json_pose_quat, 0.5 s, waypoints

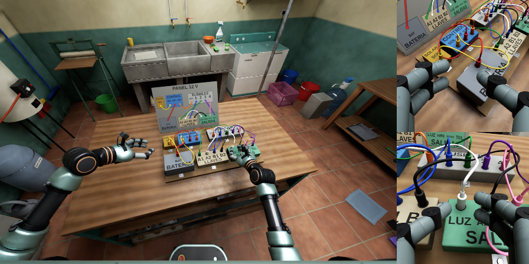R 584 -203 102, 87 20 -45, 28 -95 12, 26, tips 0 -22 145, 12 21 147, -12 21 147. L 498 219 241, 63 -53 -58, -64 -77 0, 32, tips 0 25 145, 12 -24 146, -12 -24 147. Base. Head 0 48. Camera 132 1 746, 67 0 -74, 0 -100 0
{"right": {"position": [0.584, -0.203, 0.102], "rotation": [0.024, -0.839, -0.150, -0.522], "gripper": 0.026, "thumb": [0.000, -0.022, 0.145], "index": [0.012, 0.021, 0.147], "middle": [-0.012, 0.021, 0.147]}, "left": {"position": [0.498, 0.219, 0.241], "rotation": [0.158, 0.834, -0.303, 0.432], "gripper": 0.032, "thumb": [0.000, 0.025, 0.145], "index": [0.012, -0.024, 0.146], "middle": [-0.012, -0.024, 0.147]}, "base": [0.000, 0.000, 0.000], "head": [0.000, 0.836]}

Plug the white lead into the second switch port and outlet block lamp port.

{"right": {"position": [0.536, -0.213, 0.214], "rotation": [0.086, -0.834, -0.221, -0.498], "gripper": 0.032, "thumb": [0.000, -0.025, 0.145], "index": [0.012, 0.024, 0.147], "middle": [-0.012, 0.024, 0.147]}, "left": {"gripper": 0.031, "middle": [-0.012, -0.024, 0.146]}}
